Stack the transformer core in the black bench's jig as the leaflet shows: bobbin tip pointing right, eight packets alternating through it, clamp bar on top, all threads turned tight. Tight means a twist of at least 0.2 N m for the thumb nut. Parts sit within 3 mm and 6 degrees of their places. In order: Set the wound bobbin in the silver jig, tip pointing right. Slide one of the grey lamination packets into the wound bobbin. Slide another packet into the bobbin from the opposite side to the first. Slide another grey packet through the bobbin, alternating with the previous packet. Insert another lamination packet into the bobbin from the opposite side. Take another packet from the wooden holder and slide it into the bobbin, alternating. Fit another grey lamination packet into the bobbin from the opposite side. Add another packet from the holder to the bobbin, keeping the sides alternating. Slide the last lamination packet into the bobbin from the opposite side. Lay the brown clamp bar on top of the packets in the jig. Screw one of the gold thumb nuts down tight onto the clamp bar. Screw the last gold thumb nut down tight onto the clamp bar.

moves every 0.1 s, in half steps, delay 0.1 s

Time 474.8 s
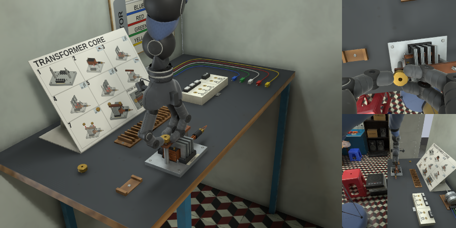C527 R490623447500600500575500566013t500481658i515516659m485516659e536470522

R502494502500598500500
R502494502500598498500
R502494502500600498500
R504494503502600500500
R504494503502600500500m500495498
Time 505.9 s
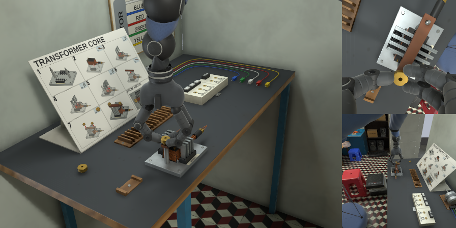C527 R490623448500600500596500473013t500481659i515516660m485517660e536477527

R504496501500600500500
R506496501500600500500
R506496499500600500500
R506496499500600500500
R506496499500600500500
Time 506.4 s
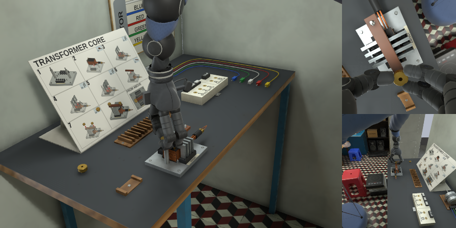C527 R491624448500600500538500407013t500481659i515516660m485517660e536482530

R506496499500600500500
R506496499500600500500
R506496499500600500500
R507496497500598498500
R505496497500598498500e495522507
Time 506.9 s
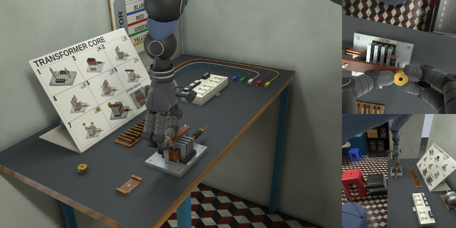C527 R491624448500600500449500414013t500481658i515517660m485517660e536485533

R505496497500600500500
R503496496502600500500e496532516
R503496496502590500500
R503498496500556500500
R503496496500520500500
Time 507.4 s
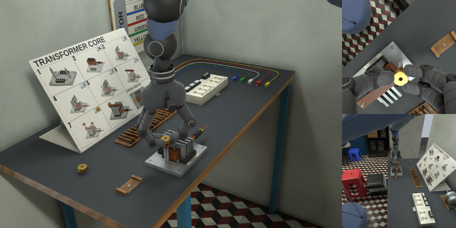C527 R492624448500600500401500490013t500481659i515517660m485517660e535491535

R502496498
hold
Rt500503498i500497499m500497498
R502496498500496502500t500501500i500499500m500499500
R502496498500488502500t500499500i500501500m500501500
R502496498500474500500t500498500i500503500m500503500e501510508
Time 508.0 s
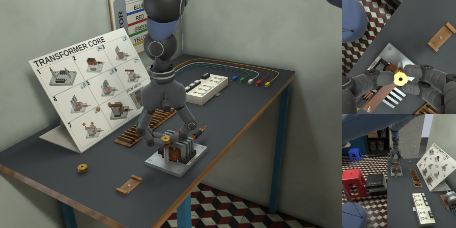C527 R492624448500600500400500492014t500481659i515517660m485517660e535491535

R502496498500456500500t500497500i500504500m500504500
R502498500500430500500t500497500e501482492
R504496503500410500500m500503500
R504494503500400500500m500501500
R502496500500400500500i500501500m500501500
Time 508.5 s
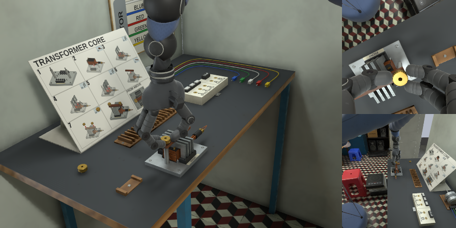C527 R491623448500600500416500445022t500477659i515521660m485521660e535487534

R500496500500402502500
R500498500500402502500
R500498500500400500500
R500496500500400500500
R500496498500400502500
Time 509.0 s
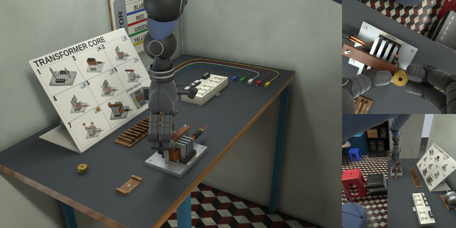C527 R491623448500600500502500400023t500476659i515522660m485522660e536482531

R500496498500402502500
R500496498500400500500e497492492
R500498498500400500500
R500498498500400502500
R500496498500400502500
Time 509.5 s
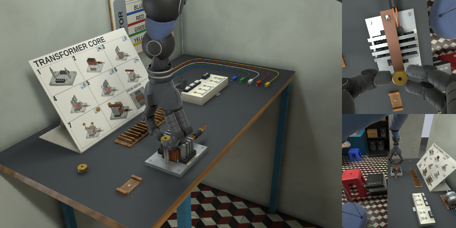C527 R491623448501600500574499433023t500476659i515522660m485522660e535479529

R502496498500402500500
R503496496500402500500
R503498496500402502500
R502496498500400502500
R504496499500400500500
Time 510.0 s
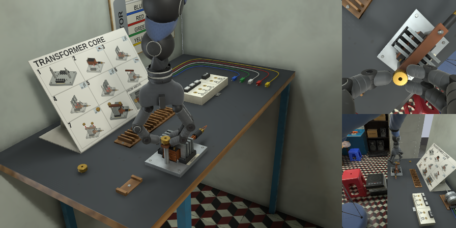C527 R490623448500600500597500526023t500476659i515522660m485522660e535473524

R504498499500400500500
R505498497500402502500
R504498499500400502500
R504496499500400500500
R505496497498400500500
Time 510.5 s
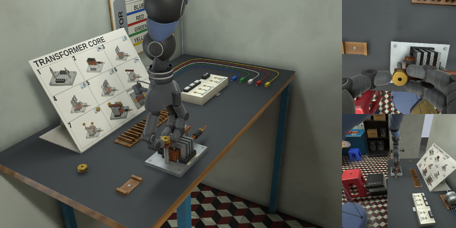C527 R491624448500600500539500592023t500476659i515522660m485522660e535468519

R504496499498402500500
R504498499500400500500
R504496499500402502500
R504496499500402502500
R506496501500400500500
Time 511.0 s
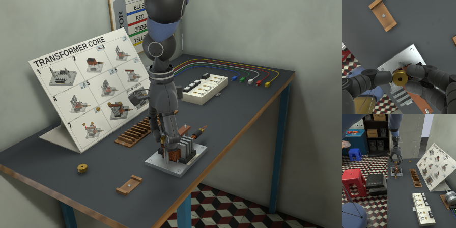C527 R491624447500600500459500591023t500476659i515522660m485522660e536464516

R504498499500412500500
R504498499500450500500
hold
R502496500500498500500
hold
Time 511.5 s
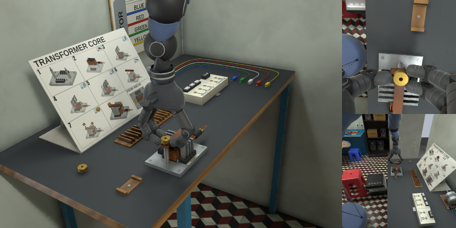C527 R491624448500600500415500553023t500476659i515522660m485522660e536461513

hold
R502498498500504500500t500506500i500495500m500495500
R502498498500510500500
R502496498500526500500i500495500m500495500
R502496498500544500500t500499499i500494499
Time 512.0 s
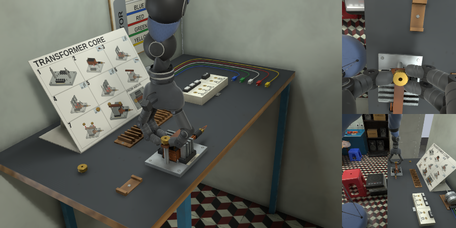C527 R491624448500600500417500555016t500480659i515519661m485519660e536461513

R502498500500568500500t500500498i500498499m500498499
R500498500500586500500t500503497i500498498m500497498
R502496498500596500500t500506496i500497497m500496497
R502496498500600500500t500506497i500497498
R500496500502598500500t500506497i500496498m500496498
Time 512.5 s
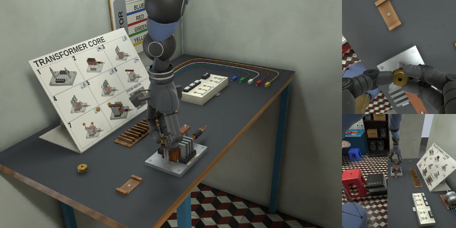C527 R491624447500600500475500597014t500480658i515516660m485517660e536466518

R500494500502600500500t500506498
R502494500500598500500
R502496500500598500500
R502496502500598500500
R502496500500598500500
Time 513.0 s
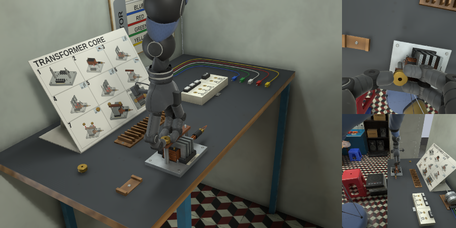C527 R491624447500600500560500580013t500480659i515516660m485516659e535471522

R502496502500598500500
R502496502502600500500
R502496502502600500500
R502496500500598500500
R504494501500598500500
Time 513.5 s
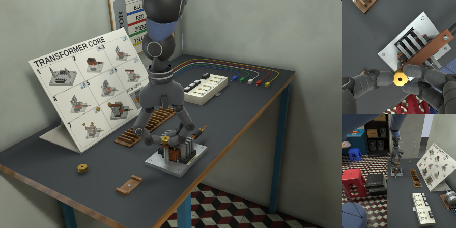C527 R490624448500600500600500502013t500481658i515516660m485516660e535476526

R504494503500598500500
R504496501500600498500
R504496501500600498500
R506496501500598500500
R506496499500598500500
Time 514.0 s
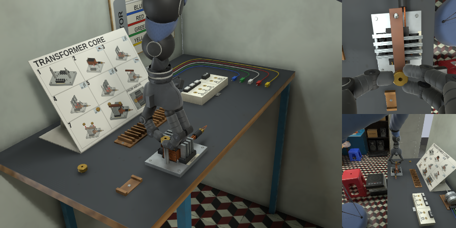C527 R490624448500600500563500423013t500481659i515516660m485517660e536480530

R506494499500592500500
R504494499500558500500
R504496499500522500500
hold
hold
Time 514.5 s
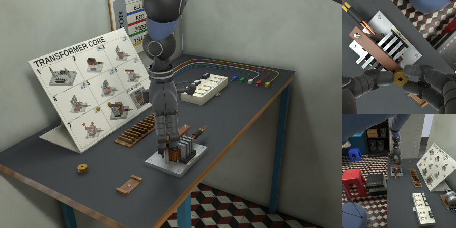C527 R491624448500600500515500401013t500481659i515516660m485517660e536482531

R504494499500496500500t500504498i500497499m500497499
R504494499500488500500t500501499i500499499m500499499
R502496498500474500500t500499500i500501500m500501500
R502496498500458502500t500498500i500502500m500502500
R502496498500440502500t500497500i500503500m500504500
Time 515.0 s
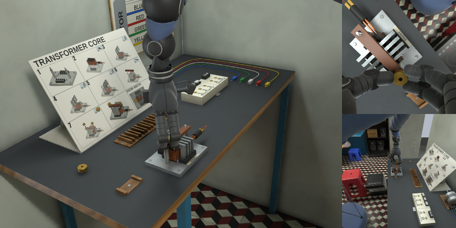C527 R491624448501600500527499404015t500480659i515517660m485518660e536482530

R500496498500430502500t500497500i500503500e499498496
R500496498500426500500m500503500
R500498498500430500500
R500496498500454500500i500501500
R502496498i500501500
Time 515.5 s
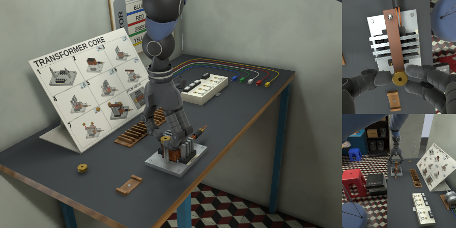C527 R491624448501600500575499434022t500477659i515520660m485522660e535479529

Ri500501500
hold
Rt500505500i500495500m500496500
R502498500500504502500t500506500m500495500
R502498500500510502500i500495500m500495500
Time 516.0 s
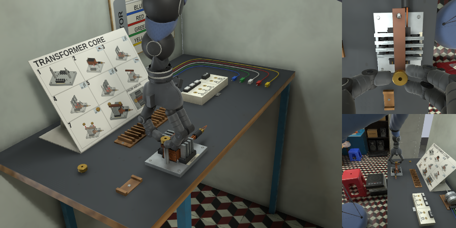C527 R490624448501600500579499439019t500479659i515519660m485520660e535479528

R504496501500526500500t500499500i500499500m500495500
R504496499502544500500t500502498i500497498m500497498
R504498499502566500500t500509494i500492495m500492495
R504498501500586500500t500516491i500487493m500488493
R504496501498598500500t500517490i500487493m500487493
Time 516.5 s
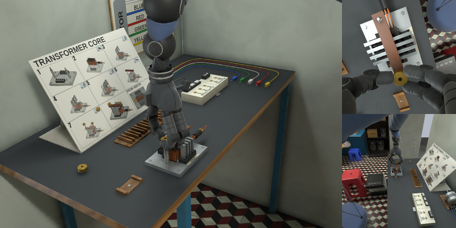C527 R491624448500600500541500409012t500481658i515515659m485517659e536481530

R506494501500598500500i500487494m500486494
R506494499500598500500t500516491m500486493e500526514
R507494497500600500500
R506496499500596500500
R504496499500584498500
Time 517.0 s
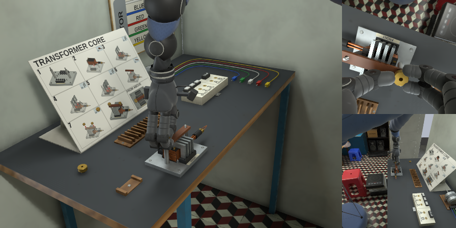C527 R491624448500600500463500407011t500482658i515515659m485517660e536485533

R505496497500570498500
R502496498500554500500
R502496498500540500500
R500496500500522500500
Rm500482491
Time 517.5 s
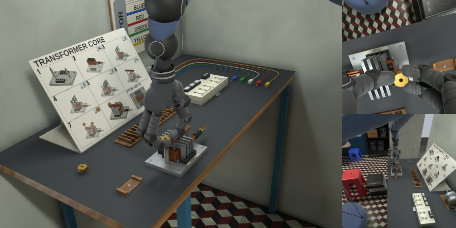C527 R492624448500600500422500438011t500482658i515512659m485519660e535487534

Ri500491495
hold
R500496502500502500500
R500496502500512500500
R500496502500522500500
R500496502500528500500
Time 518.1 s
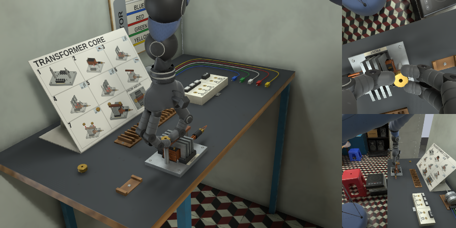C527 R492624448500600500419500441011t500482658i515512659m485519660e535487534

R500496502500526500500
R499496504500518500500i500494496
hold
hold
Rt500515491i500495497
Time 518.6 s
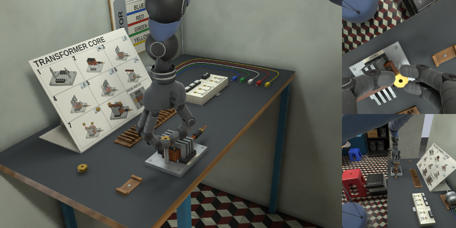C527 R492624447499600500410500456010t500483658i515510658m485519660e535487533

Rt500507496i500498499m500491496
Rt500499500i500501500m500499500
Rt500498500i500502500m500501500
Rt500497500i500503500m500502500
Rt500497500i500504500m500503500
Rt500494501i500512500m500505500
Rt500496500i500514500m500505499
Ri500512500m500502499
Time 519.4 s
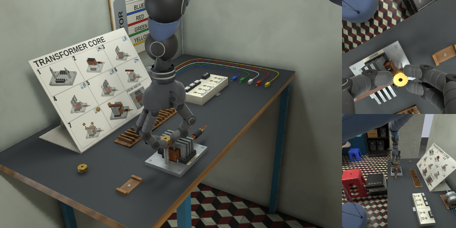C527 R491624448500600500410500456025t500475659i515521659m485525660e535488534

Ri500506501m500498500
Ri500500501
R501484496500498500500
R498468498500494500500i500497500
R480468497500472500500
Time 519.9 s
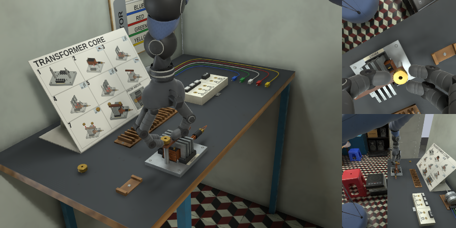C527 R491621448500600500411500455027t500475658i515525660m485524660e536486534

R458482496500444500500e488488482
R442494496500424500500e478488471
R438498495500418500500e475484462
R438498495500416502500e476482458
R436496495500414502500e475484460
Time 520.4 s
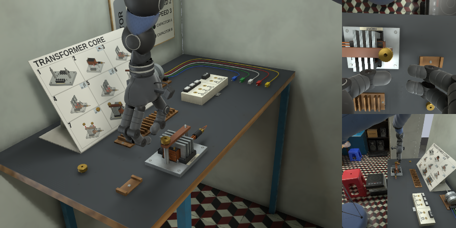C527 R476619447501600500456500410026t500475658i515524660m485523660e532481525

R436496497500414502500
R436496497500416502500
R438498495500416502500
R438498495500416502500
R436498495500414502500
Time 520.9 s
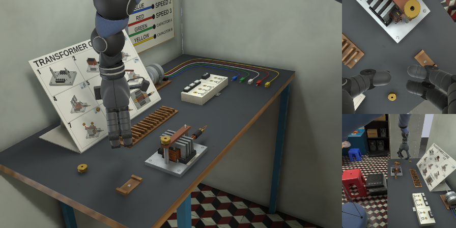C527 R459619446501600500532500405026t500475658i515524660m485523660e525475512

R436494495500414502500
R438496497500416502500
R436498497498416502500
R438510495498416502500
R438522495499416504500
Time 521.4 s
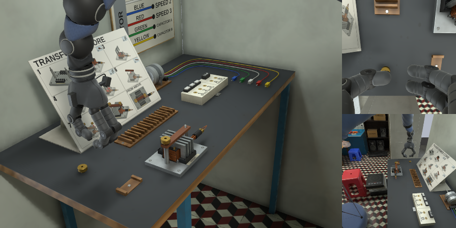C527 R441620445501600500589499455026t500475658i515524660m485523660e518471496

R450540495499432504500e462530458
R468556497500454502500e460556486
R486558500500476502500e467558501
R498548502e478542501
R502526498
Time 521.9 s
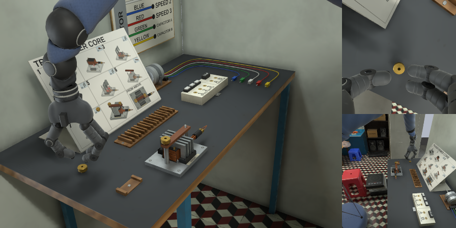C527 R433632445501600500600499491026t500475658i515524660m485523660e511478491

R504506499500500502500
hold
hold
R502502498
R500516500
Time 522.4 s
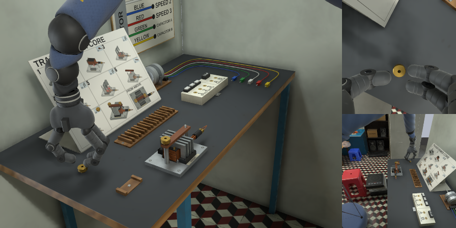C527 R433635445500600500600500492026t500475658i515524660m485523660e510480491

R500530500
R500530500
R502524498
R502510498
hold
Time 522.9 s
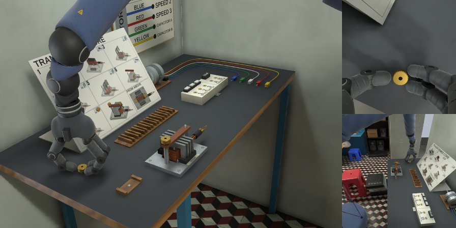C527 R433642445500600500600500492026t500475658i515524660m485523660e507484489

R504496501
hold
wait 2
Rt500504500i500495500m500495499
Rm500495499
Rt500504500m500495500
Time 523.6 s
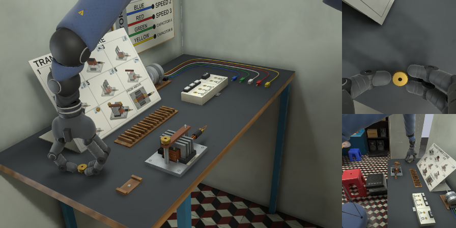C527 R433642445500600500600500492025t500476658i515523660m485523660e507484490

Rt500503500i500495500m500495500
Rt500498500i500500501
Rt500499500i500499500m500500499
Rt500502499i500499499m500499499
Rt500505498i500497498m500499499
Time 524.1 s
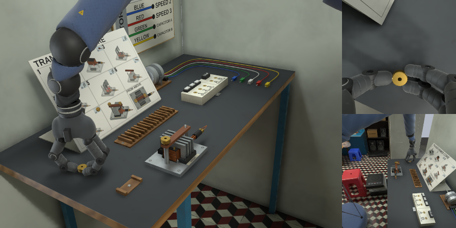C527 R433642445500600500600500492019t500477659i515519660m485517660e507484490

R502486498t500504498i500498498
R502468498t500504498i500497498m500497499
R502446500t500503499i500497499
R506424501500496500500e519470511
R520414505500482500500m500497499e528474532
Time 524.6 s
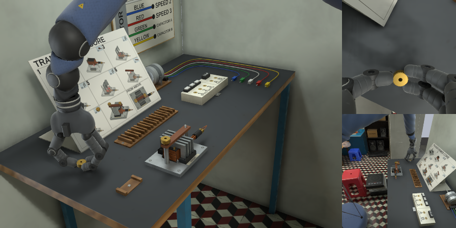C527 R433637445500600500600500491015t500480658i515518659m485517660e509481491

R539416512500460500500t500504499i500497499m500496499e538468542
R558436520500442500500t500504498i500496499
R572458522502428498500
R577480525502422498500t500505498i500496499m500495498e536486546
R577492525500420498500e534500556
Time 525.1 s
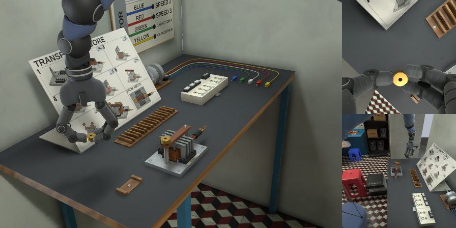C527 R446619450499600500593500538014t500480658i515517660m485517660e523469503

R577498529500420498500e534490543
R579496528500418500500e537474526
R579496524500420500500e537474524
R581496526500420498500
R579496526500422498500
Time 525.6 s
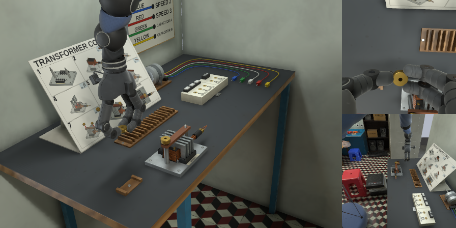C527 R466619457499600500543501590014t500480658i515517660m485516660e535462513

R577496527500422500500
R577496527500420500500
R579496528500420500500
R579496526502420498500
R577496525502420498500
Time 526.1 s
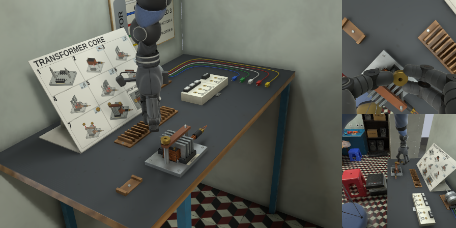C527 R486619464499600499472500596014t500480658i515517660m485516660e547455518

R575496525500422500500e538478514
R573496527500426500500e540480516
R562496521500438500500e533486513
R544498515500454498500
R527496508500472498500
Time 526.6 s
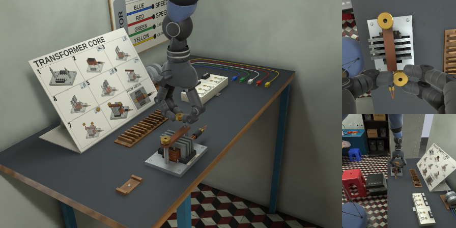C527 R504619471499600500420500560014t500480658i515517660m485516660e557450521

R514498502
Rt500504498m500496498
Rt500503499i500497499m500497499
R502496500
hold
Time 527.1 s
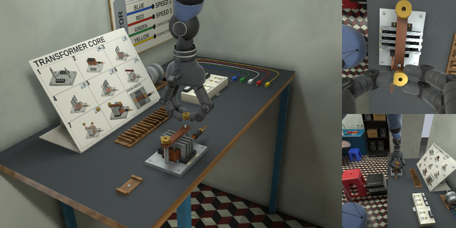C527 R506619472500600500415500553014t500480658i515517660m485517660e558449522

R502496498
R499502490500498500500
R497510481
R498512484
R499510492
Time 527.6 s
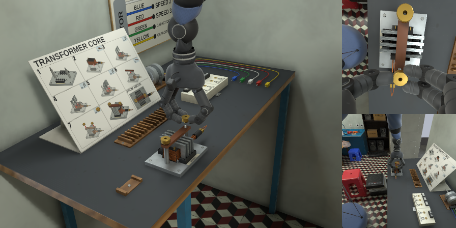C527 R505621469501600500415501553014t500480658i515517660m485517660e554451520

R503508496
R502506498
hold
hold
Rt500504498m500496498
hold
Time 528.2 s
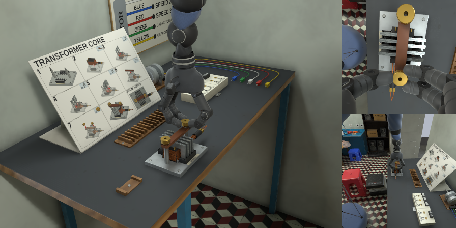C527 R505623469500600500415500553014t500480659i515516660m485516660e553452520

R502498498500504502500t500505498
R502498498500524500500i500496498
R502496498500548500500
R500496498500572500500t500506497m500495498e498514512
R500496498500590500500
R500496500500598500500
